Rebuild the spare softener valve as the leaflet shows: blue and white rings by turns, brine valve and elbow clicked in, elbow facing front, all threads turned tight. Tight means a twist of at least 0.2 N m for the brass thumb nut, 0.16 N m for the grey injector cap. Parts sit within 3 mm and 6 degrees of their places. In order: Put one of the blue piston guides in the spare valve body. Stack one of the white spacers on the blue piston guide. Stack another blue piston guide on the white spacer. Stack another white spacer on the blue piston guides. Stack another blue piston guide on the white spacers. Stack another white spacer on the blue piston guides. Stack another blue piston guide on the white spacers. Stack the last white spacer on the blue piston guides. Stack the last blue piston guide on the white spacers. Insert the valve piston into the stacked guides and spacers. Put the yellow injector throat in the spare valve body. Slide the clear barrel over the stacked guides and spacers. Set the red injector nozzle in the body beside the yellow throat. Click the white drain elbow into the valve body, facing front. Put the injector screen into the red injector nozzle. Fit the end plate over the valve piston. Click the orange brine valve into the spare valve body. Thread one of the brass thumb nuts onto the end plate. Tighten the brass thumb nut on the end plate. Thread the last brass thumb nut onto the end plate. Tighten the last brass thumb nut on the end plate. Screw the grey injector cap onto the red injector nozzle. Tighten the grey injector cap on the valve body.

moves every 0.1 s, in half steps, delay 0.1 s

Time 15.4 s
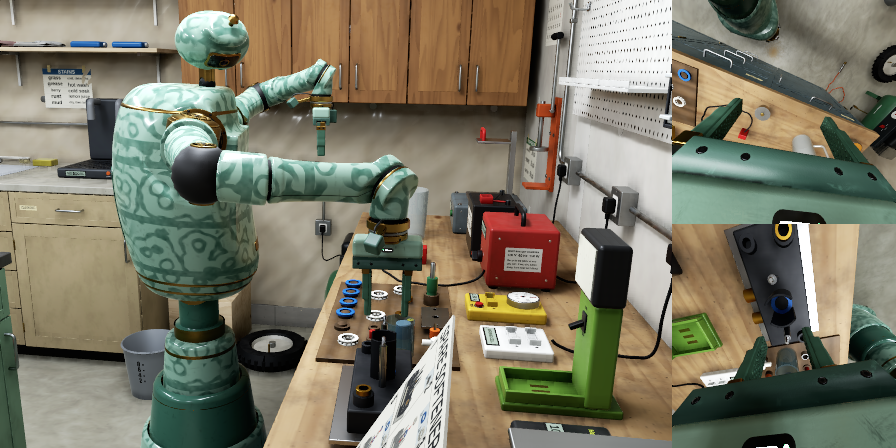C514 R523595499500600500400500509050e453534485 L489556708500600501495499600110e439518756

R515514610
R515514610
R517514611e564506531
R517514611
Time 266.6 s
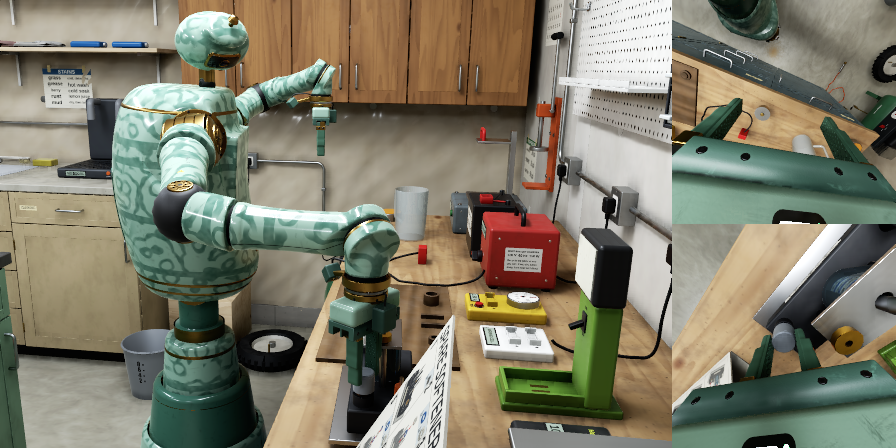C514 R513608465499600500572501570031e444549485 L489556708500600501495499600110e439519756

R502502498500614498500
R502502498500614498500
R502502498500612500500
R502502498500612500500
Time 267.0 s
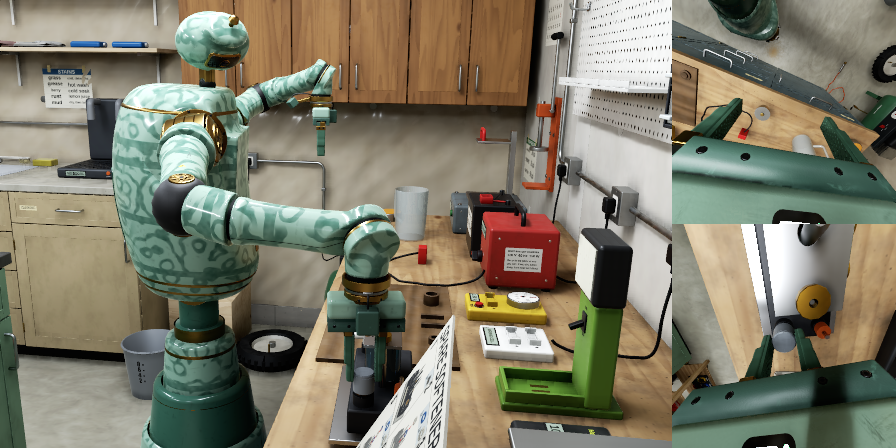C514 R513608465499600500600501495031e444546484 L489556708500600501495499600110e439519756

R502502498500606500500
R502500498500568500500
hold
hold
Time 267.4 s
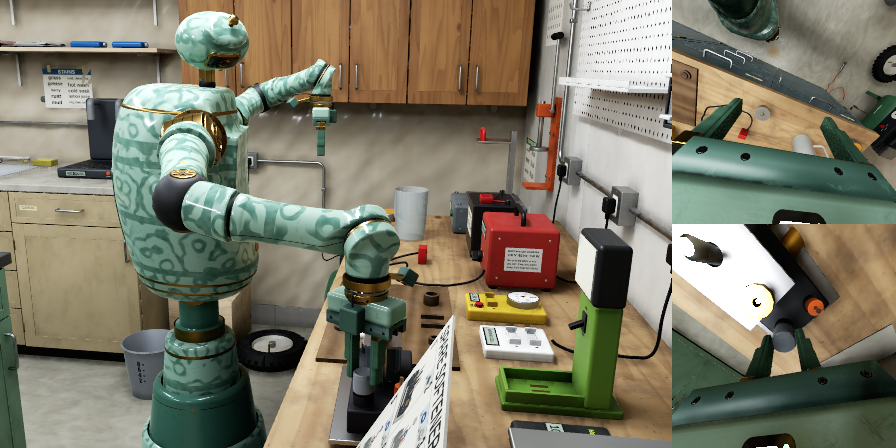C514 R513608465499600500579501439031e444544484 L489556708500600501495499600110e439519756

hold
R502500498500500500510
R502500498500500500509
hold
R498500500
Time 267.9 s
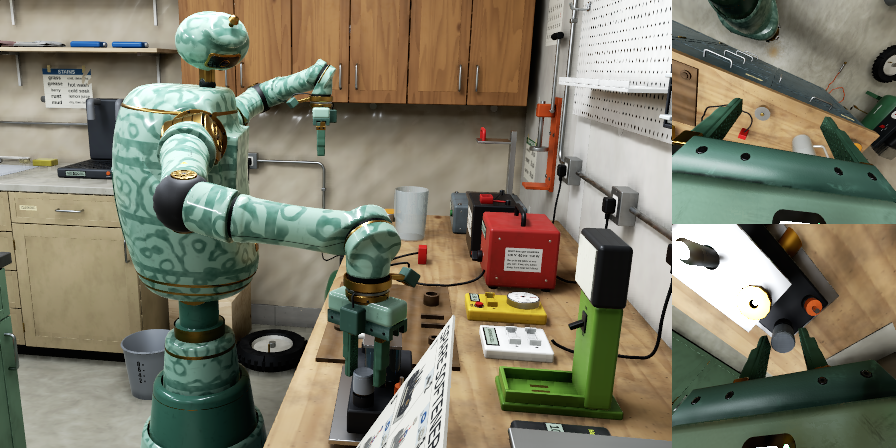C514 R514608465499600500579501439040e445544484 L489556708500600501495499600110e439519756

R498500502500476498500
R498498502500436498500
R500498500500406500500e497514504
R500500500498394500500
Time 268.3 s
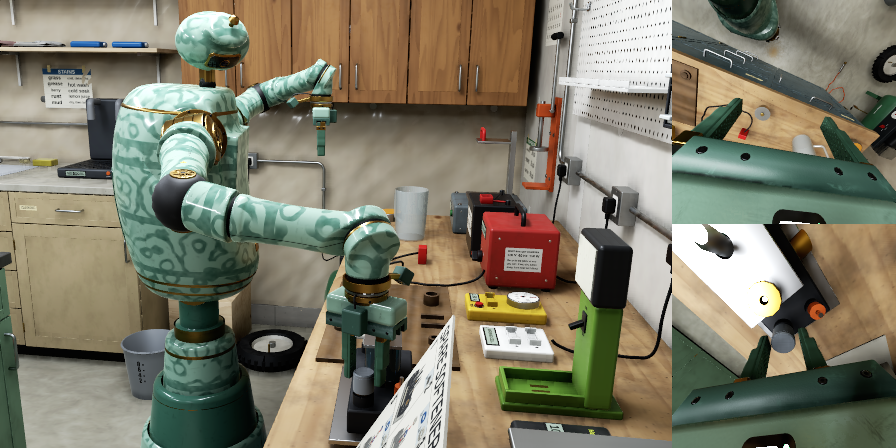C514 R513608465500600501590500457040e444544484 L489556708500600501495499600110e439519756

R500502500500392500500
R498500500500392500500
R498498500500392500500
R498500500498392500500e497516504
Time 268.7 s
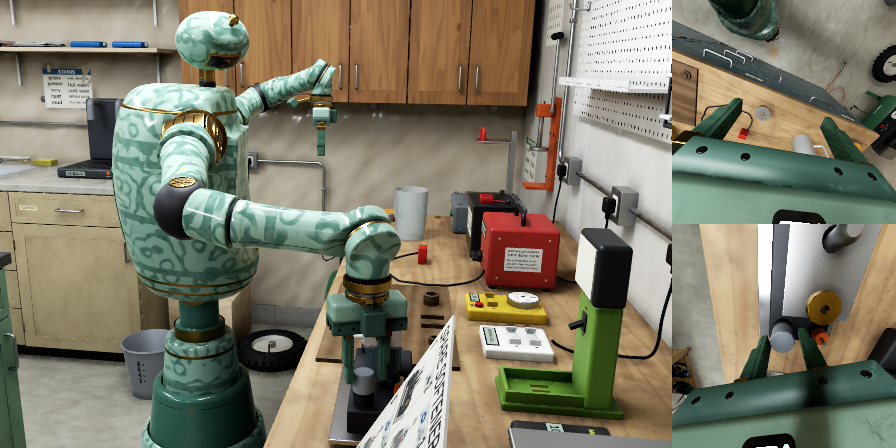C514 R514608465500600501594500533040e444547484 L489556708500600501495499600110e439519756

R500500500500394500500
R500500500500394500500
R500500500500392500500
R498500502498392500500
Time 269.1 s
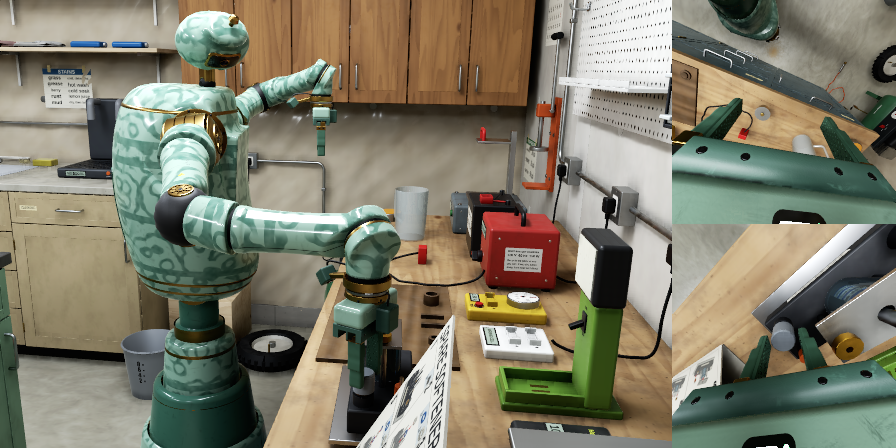C514 R514608465500600501543500590040e444550485 L489556708500600501495499600110e439518756

R498500500500394500500e501520506
R498500500500394500500
R500500500500392500500
R500500500500392500500
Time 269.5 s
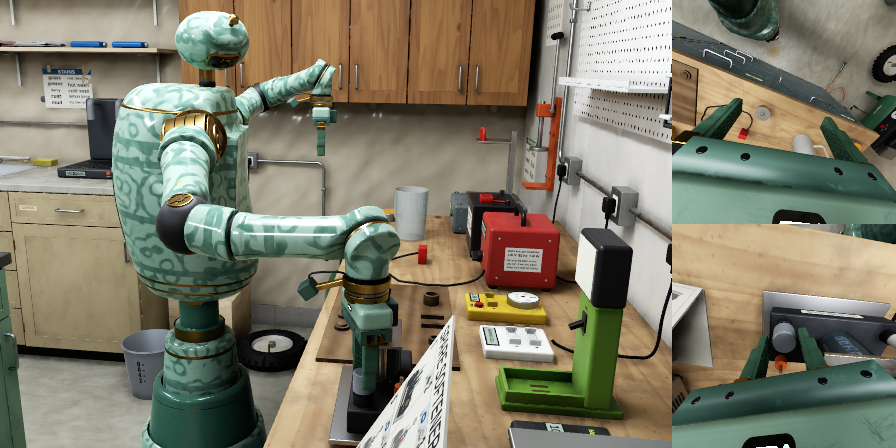C514 R513608465500600501467499594040e444554486 L489556708500600501495499600110e439519756

R500500500500394500500e503522509
R500500502498394498500
R500500502498392498500
R498498500500392500500e507518509
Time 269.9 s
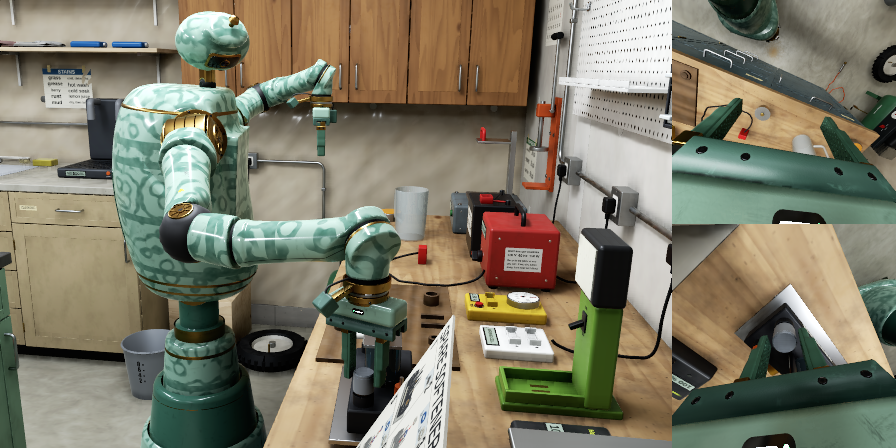C514 R513608465500600500410500543040e445558487 L489556708499600501495499600110e439519756

R498498500500394500500
R500500500500394500500
R500502500498392500500
R500500500500392500500e506520511
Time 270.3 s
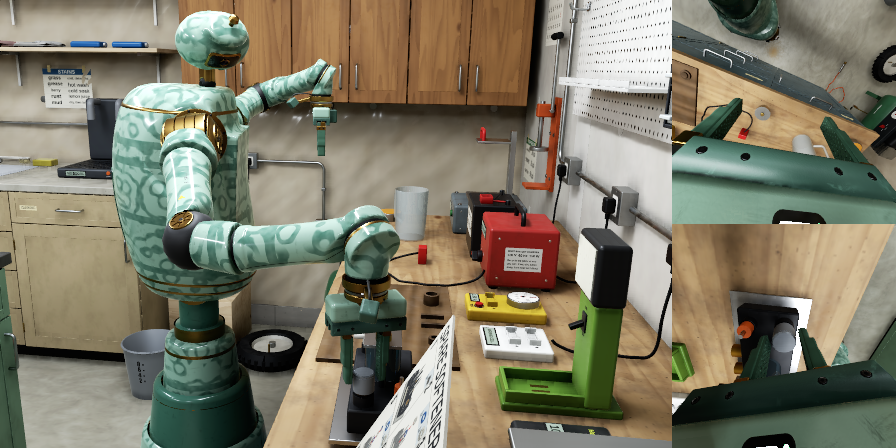C514 R513608465500600500406500466040e446561489 L489556708500600501495499600110e439518756

R498500500500416500500
R500498500500458500500
hold
hold
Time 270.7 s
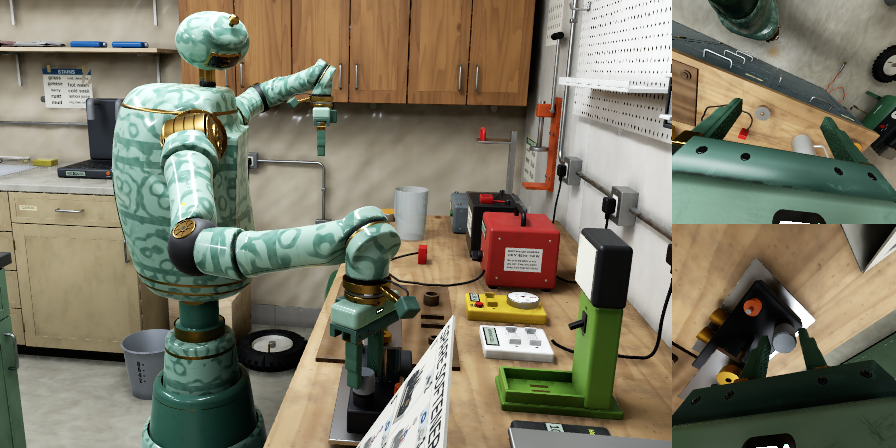C514 R513608465499600500440500420040e447564491 L489556708500600501495499600110e439519756

R498500500500502500485
hold
hold
hold
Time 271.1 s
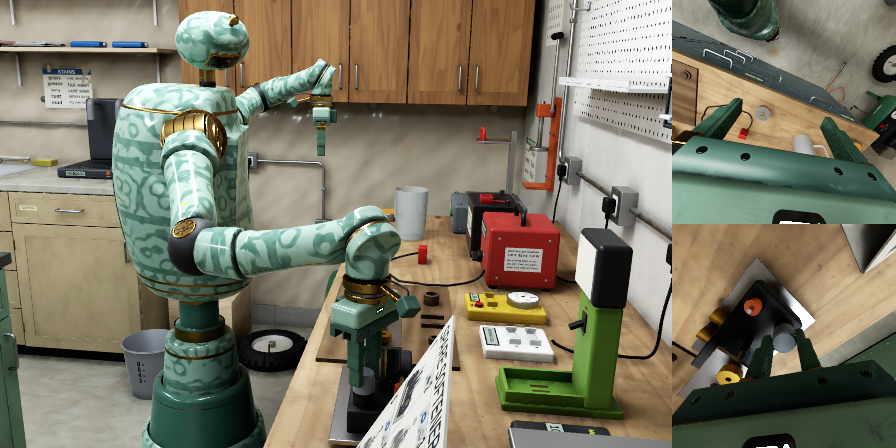C514 R513608465499600500440500420031e447564491 L489556708500600501495499600110e439519756

R500500500500524500500
R500500500500566500490
R500500500500596500500
R500500500500606500500e495486493
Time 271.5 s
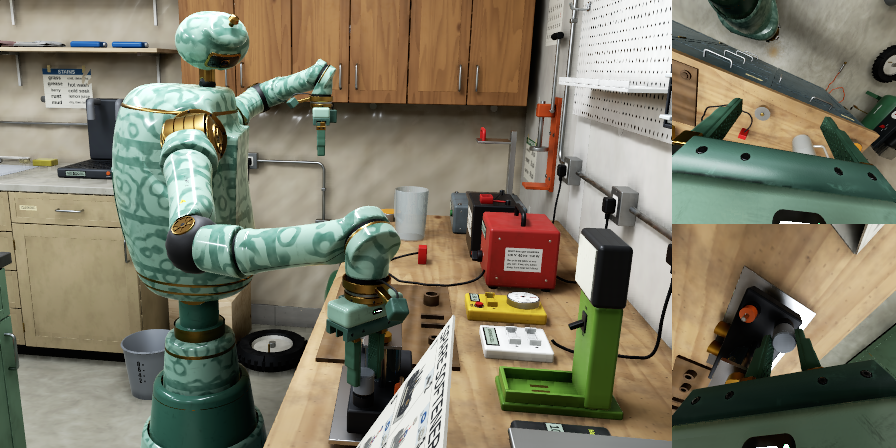C514 R513608465499600500418500442031e447563490 L489556708500600501495499600110e439519756

R500498500500606500500
R500498500500606500500
R500498500500608500500e497484491
R500498500500608502500
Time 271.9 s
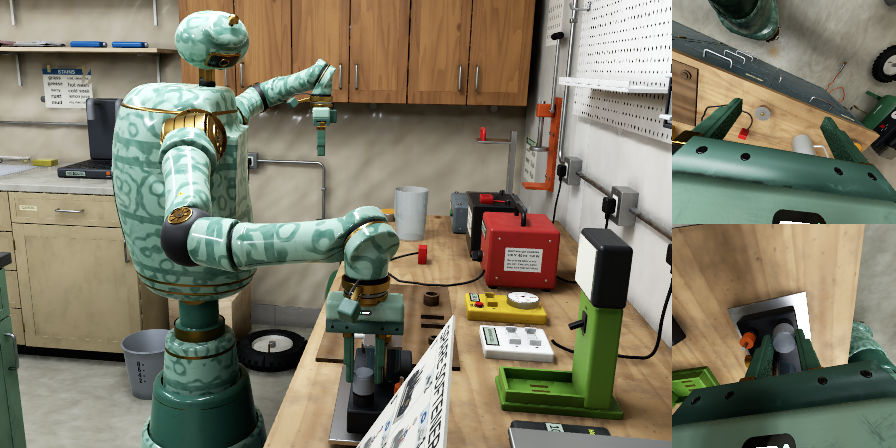C514 R513608465500600500401500517031e445559488 L489556708500600501495499600110e439518756

R502498500500606500500
R502498500500606500500
R502498500500608500500e501484494
R502498500502608500500
